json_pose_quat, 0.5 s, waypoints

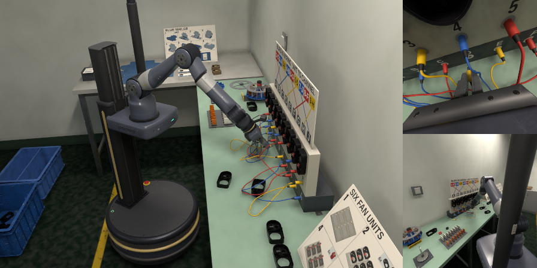R 723 101 56, 51 37 -78, 59 -81 0, 10. Base. Camera 1310 -1245 956, -50 71 -49, 83 55 -6
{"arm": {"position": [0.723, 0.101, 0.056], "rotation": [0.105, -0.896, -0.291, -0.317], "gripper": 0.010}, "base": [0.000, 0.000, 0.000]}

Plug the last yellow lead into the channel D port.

{"arm": {"position": [0.744, 0.103, 0.049], "rotation": [0.104, -0.896, -0.291, -0.319], "gripper": 0.000}}
